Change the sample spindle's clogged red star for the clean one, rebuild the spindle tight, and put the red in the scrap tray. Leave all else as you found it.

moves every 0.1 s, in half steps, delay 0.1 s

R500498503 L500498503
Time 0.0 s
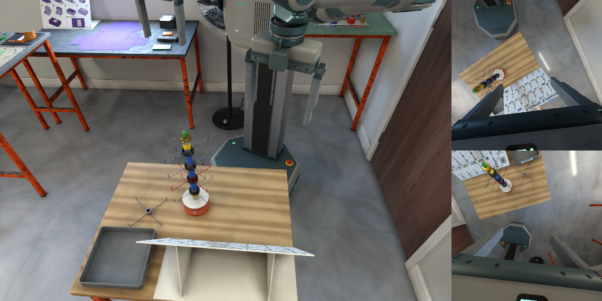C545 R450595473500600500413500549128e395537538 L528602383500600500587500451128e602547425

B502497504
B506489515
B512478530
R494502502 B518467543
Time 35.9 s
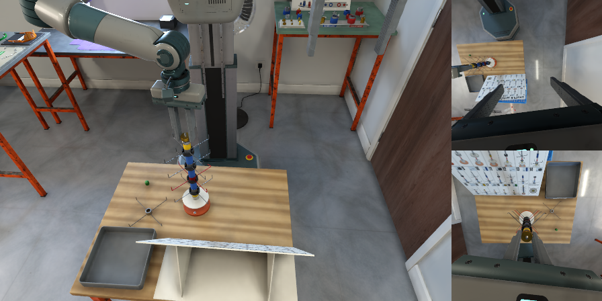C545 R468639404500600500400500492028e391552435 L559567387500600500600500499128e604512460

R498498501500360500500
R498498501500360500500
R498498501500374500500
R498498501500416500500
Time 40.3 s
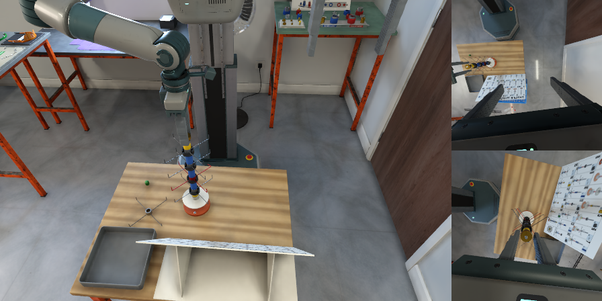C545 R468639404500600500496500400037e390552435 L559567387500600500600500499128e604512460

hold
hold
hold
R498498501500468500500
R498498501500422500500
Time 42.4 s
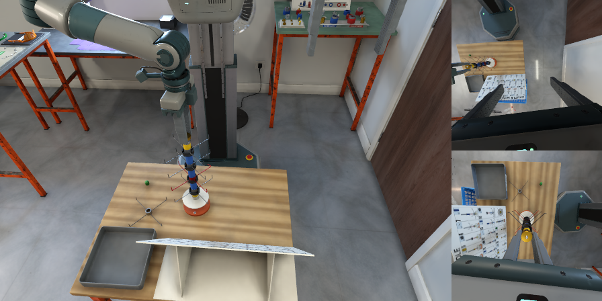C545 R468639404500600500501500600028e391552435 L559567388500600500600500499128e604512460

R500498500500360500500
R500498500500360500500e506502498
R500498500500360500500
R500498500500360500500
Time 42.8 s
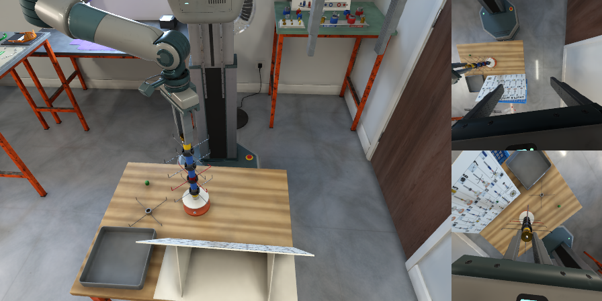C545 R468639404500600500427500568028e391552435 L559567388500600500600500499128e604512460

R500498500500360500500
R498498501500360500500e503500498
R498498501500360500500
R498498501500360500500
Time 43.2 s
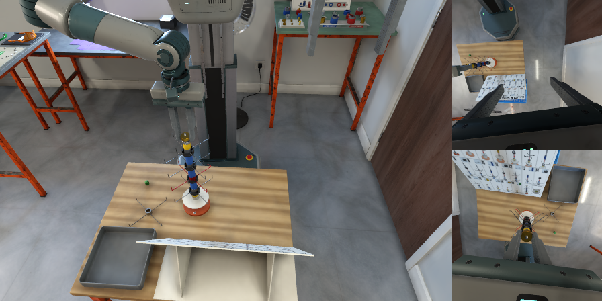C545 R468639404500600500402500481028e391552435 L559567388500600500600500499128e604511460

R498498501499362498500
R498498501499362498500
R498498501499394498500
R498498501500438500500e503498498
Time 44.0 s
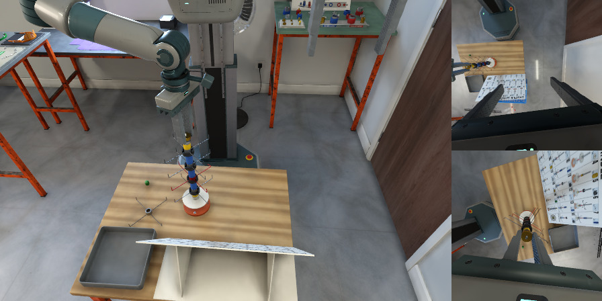C545 R468639404500600500453500412028e391551435 L559567388500600500600500499128e604511460

R498498501500500500510
hold
hold
hold
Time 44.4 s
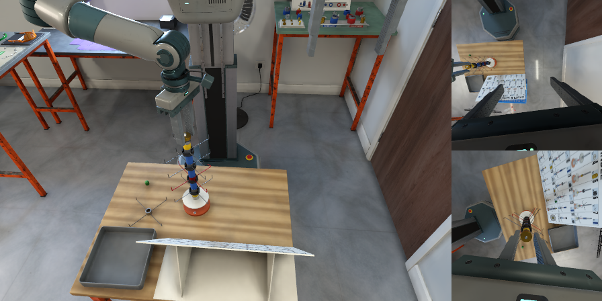C545 R468639404500600500454500411038e391551435 L559568387500600500600500499128e604511460

R500498503499514498500
R500498503499552498500
R498498504500592500500
R497498502500618500500
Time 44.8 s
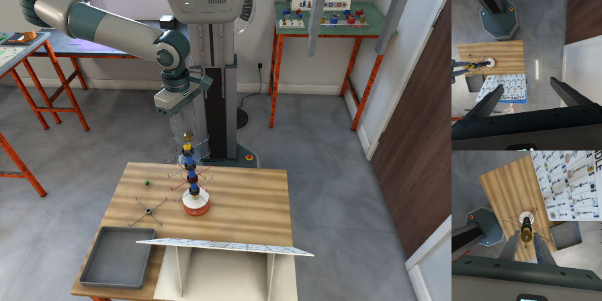C545 R468639404500600500426500432038e391552435 L559567388500600500600500499128e604511460

R497498502500628500500e503502498
R497500502500630500500
R497498502500630500500
R500498503500630500500
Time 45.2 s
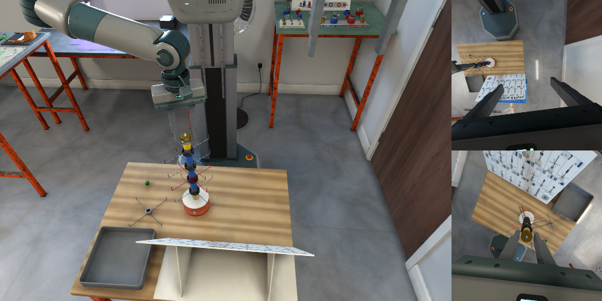C545 R468639404500600500400500503038e391552435 L559567387500600500600500499128e604512460

R500498503500632500500e503500498
R500498503500632500500
R497498502500632500500
R497498502499630498500
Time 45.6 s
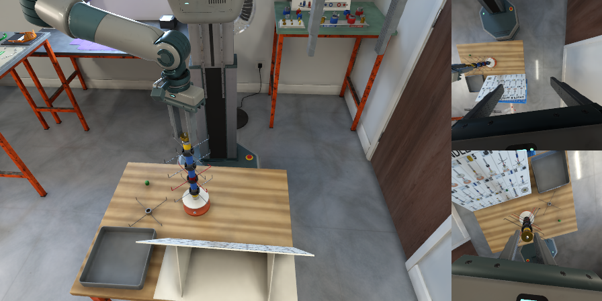C545 R468639404500600500425500566038e391552434 L559567387500600500600500499128e604511460

R497498502499630498500
R500498503499630498500e502502499
R500498503500630500500
R500498503500630500500
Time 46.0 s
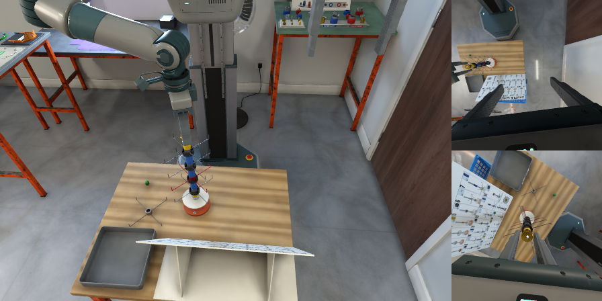C545 R468639404500600500493500600038e391552435 L559568387500600500600500499128e604512460

R497498502500630500500e503502498
R497498502500632500500
R497498502500632500500
R498498501499632498500e502502499
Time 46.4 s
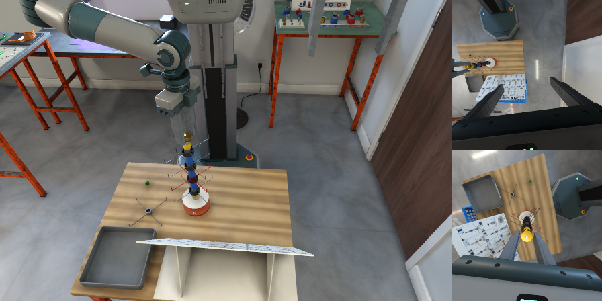C545 R468639404500600500566500575038e391552435 L559567387500600500600500499128e604512460

R500498503499630498500
R497498502500630500500
R498498504500630500500
R497500502500630500500e503502498
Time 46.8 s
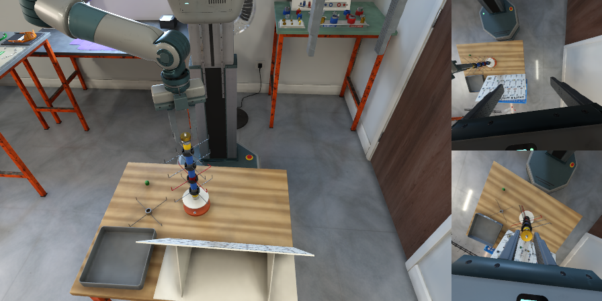C545 R468639404500600500600500507038e391552435 L559567387500600500600500499128e604511460

R498500501500630500500
R498498501500630500500
R500498503500618500500
R498498504500580500500
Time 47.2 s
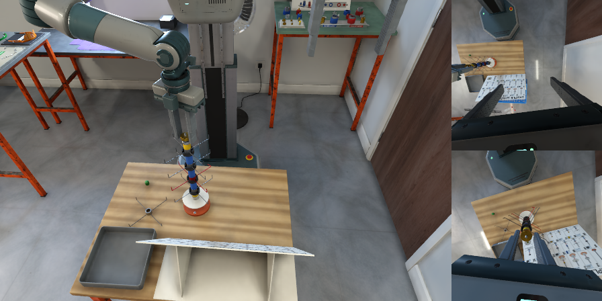C545 R468639404500600500577500436038e391552435 L559567387500600500600500499128e604512460

hold
hold
R497498502500502500462
hold
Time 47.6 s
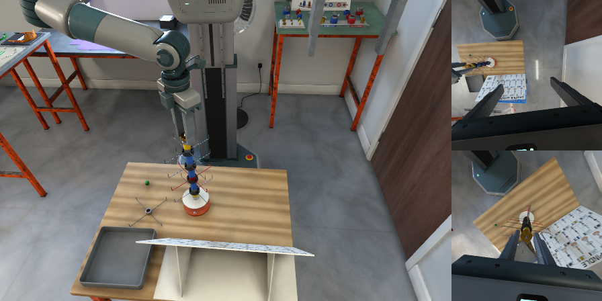C545 R468639404500600500565500424036e391552435 L559567387500600500600500499128e604512460

hold
hold
R500498500499488498500
R500498500499448498500e503498498
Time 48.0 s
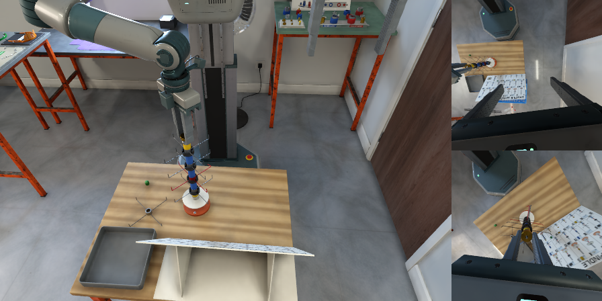C545 R468639404500600500566500425029e390552435 L559567388500600500600500499128e604512460

R500498500499408498500
R500498500499380498500
R498498501499372498500
R498498501499368498500
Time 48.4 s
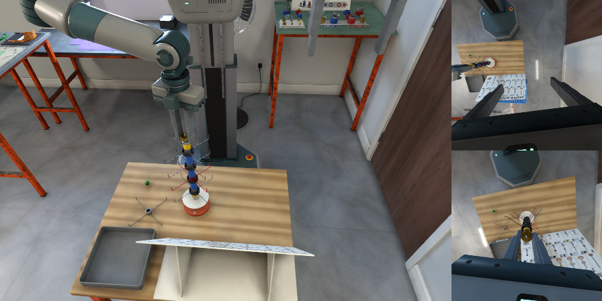C545 R468639404500600500599500486029e391552435 L559567388500600500600500499128e604511460

R498498501499368498500
R498498501499368498500e503500498
R498498501499368498500
R498498501500368500500
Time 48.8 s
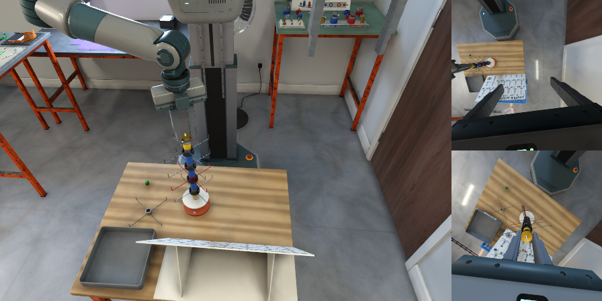C545 R468639404500600500579500561029e391551435 L559567388500600500600500499128e604511460

R498498501500370500500
R498498501500370500500
R498498501500370500500
R498498501500368500500e503502498
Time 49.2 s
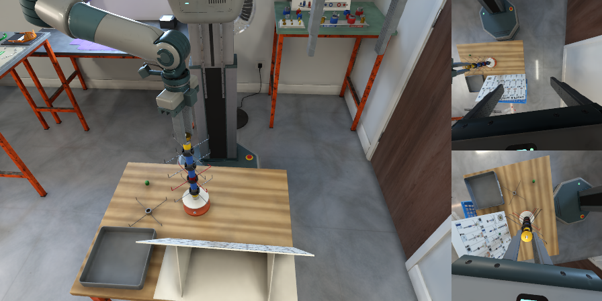C545 R468639404500600500514500599029e391552435 L559567388500600500600500499128e604511460

R498498501500368500500
R498498501500368500500
R498498501500368500500
R498498501500370500500e503500498
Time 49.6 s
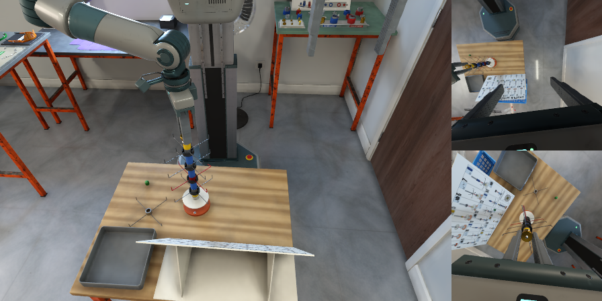C545 R468639404500600500439500580029e390552435 L559567388500600500600500499128e604512460

R498498501500370500500
R498498501500370500500
R500498500500368500500
R500498500500368500500
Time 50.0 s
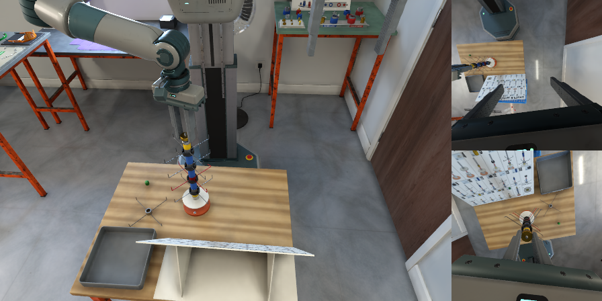C545 R468639404500600500403500524029e390552435 L559567388500600500600500499128e604511460

R500498500500368500500e505500496
R498498501500370500500
R498496501499382498500
R498492501497422500500
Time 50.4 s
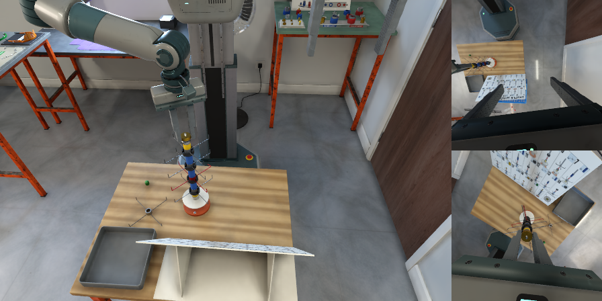C545 R468639404500600500417500444029e391552435 L559567387500600500600500499128e604512460

R498488501497460500500
hold
R498492501500498500500
hold
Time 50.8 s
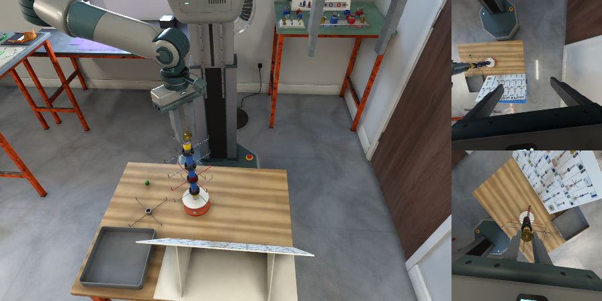C545 R468637404500600500424500435029e390551435 L559567388500600500600500499128e604511460

hold
hold
R498482501 L489514519506494501460
R500462503 L479530535512486503460
R498444504 L468552556521478504460
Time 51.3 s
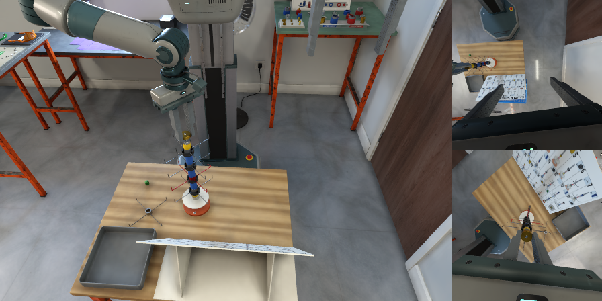C545 R468636404500600500424500436029e390550435 L559569389500600502600500501128e604512460

R493438508 L461564570526472507500
R482450519500502500500 L457574578529468507500
R469468538500504500500 L455578582532468508460e506538488
R449490561500506500500e443486522 L451578583533468509460
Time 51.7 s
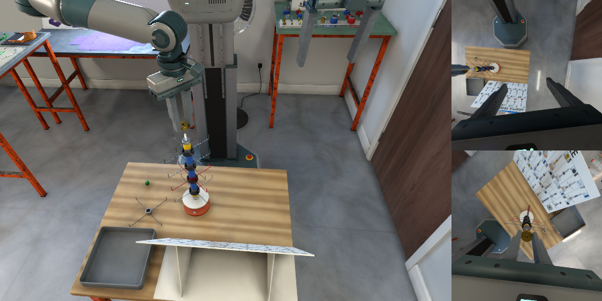C545 R466627406500600499423500436029e386545436 L551582401493598518598503521083e606518459

R428502580500508500500 L449576584533466509463
R415510596502510499500 L448576582532466511500
R409514604503512500500 L449576584530466512500
R407520605503514500500 L450576581530466515500
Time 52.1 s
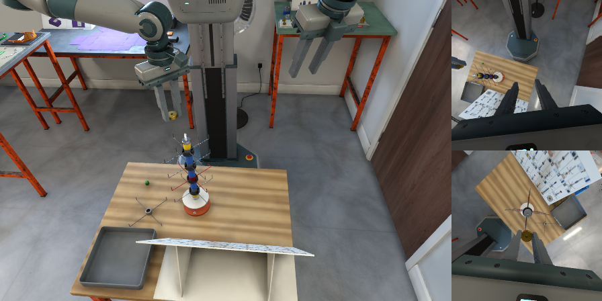C545 R454627418501600499420500440029e371544443 L544594413484593532592503538046e609526458

R408528607503514500500 L448576580529466517500e524558504
R413546600503514500500 L450576578529466517500
R420564592501514502500 L449576577528466519500
R432588578501516502500e442554546 L449576577526466520500e520548509
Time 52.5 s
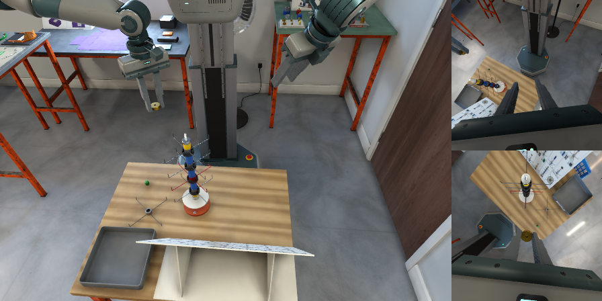C545 R437635437500600499415500448029e355549453 L534610428466583544581503559046e614536460

R446606564501516502500e458564537 L449576574526466523500e534568524
R464622544500516500500e476576524 L450574568524466524500
R478630527500514500500e493584513 L452574562523466525500
R491634515500512500500e507586505 L453574547520466525500
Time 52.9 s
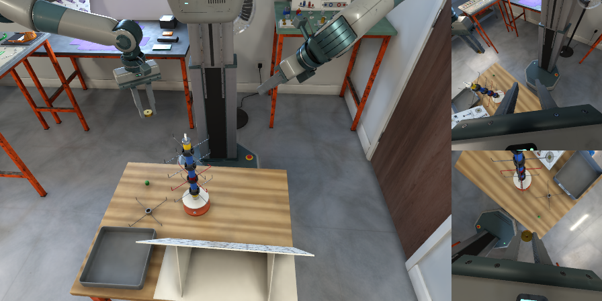C545 R430652445500600500411500455029e350561458 L526621439448572546569503572046e620547464

R496636508500512500500e518588501 L453574535518466526500
R498638504499512498500e521584501 L455574518517466527500
R498638501499512498500e524586504 L458574502517466527500
R498638501497512500500 L460574486515466529500
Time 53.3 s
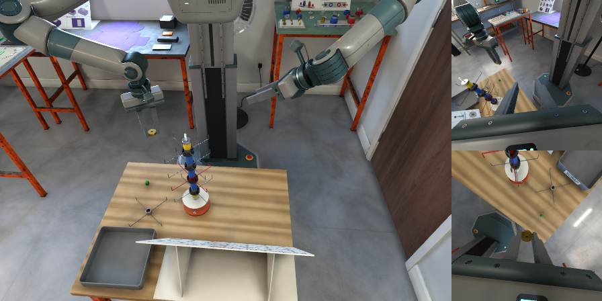C545 R429680446500600501407500463029e353576458 L517636444427555541551503586046e623561468

R500638503497512500500 L462574469514464530500
R500636503497512500500 L464576452511464532500
R501630502499512498500 L467574439508464532500
R500612500 L470574427508466532500
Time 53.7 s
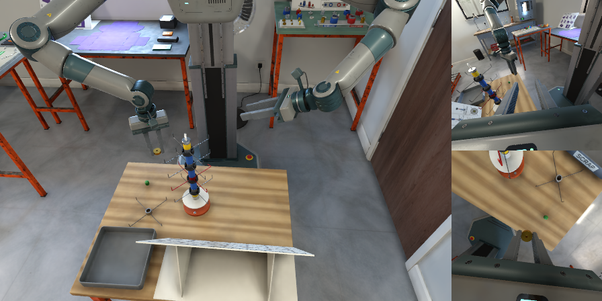C545 R429703446500600500405500470029e358591460 L511649437412538528532504595046e621579471

R500590500500506500500 L471572418507466531500
R498566501 L473572414506464533500
R500550503 L473572414505464532500e433616505
R500540503497502500500 L474570416505464532500e424614504
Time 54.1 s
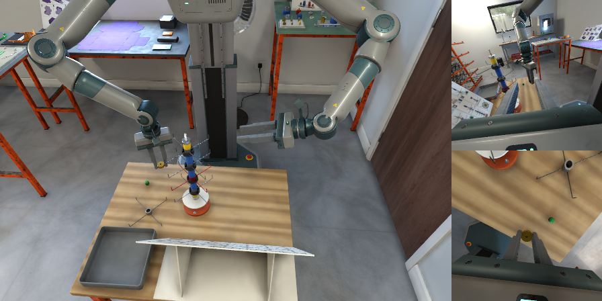C545 R429717446500600501404500472029e362599461 L506662422402519511511503599046e612599472

R500536503 L473566419505466529500
R498524501 L469556430506472526500
L462544443503478520500
R500502500500500500500 L440528461500484513500
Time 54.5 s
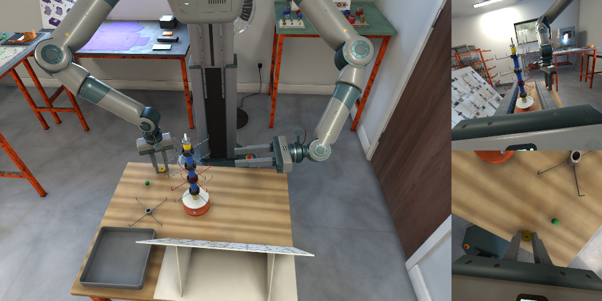C545 R429722446500600500404500473029e364602462 L502672411400504496496501600046e598616472

L420516477501490507500
L410506487
L411504492
L415500493e446512477
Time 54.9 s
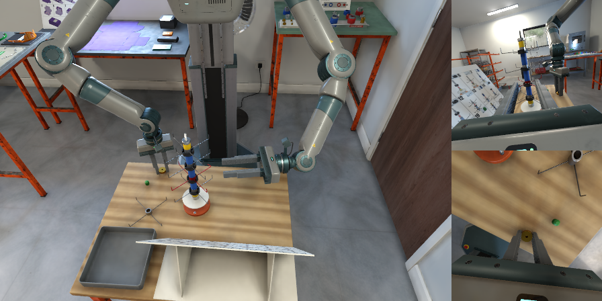C545 R429722446500600500404500473029e364603462 L490675406400500491491500600046e588622470

L418498494
L422496496
L429498498
L450498499
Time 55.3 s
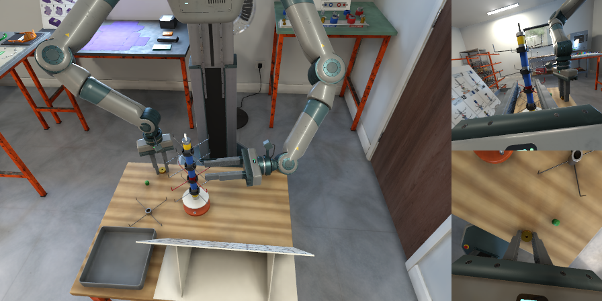C545 R429722446500600500404500473029e364602462 L474675404400500490490500600046e579624467

hold
hold
hold
hold
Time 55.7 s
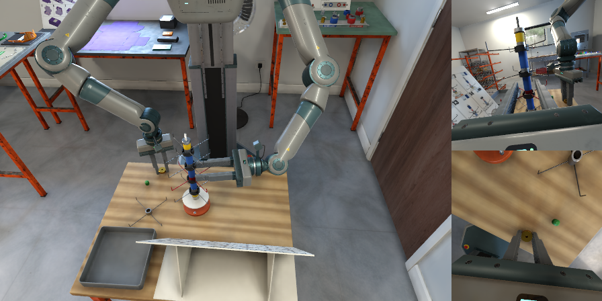C545 R429722446500600500404500473029e364602462 L471675404400500490490500600046e577624467

hold
hold
L501496504
hold
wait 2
